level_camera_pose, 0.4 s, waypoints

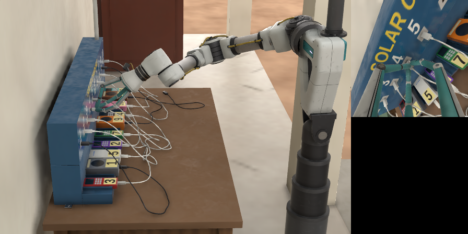R -290 843 2001, -79 62 -3, 62 79 2, 4, tips 0 -1 195, 11 2 198, -12 3 199. Base. Camera 1052, 0 40 91, 100 0 0
R428711750421562497562579502004t500500500i500500500m500500500 B500500500

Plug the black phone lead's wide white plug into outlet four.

R426711750420560498560580502005t500504498i478492491m522491491
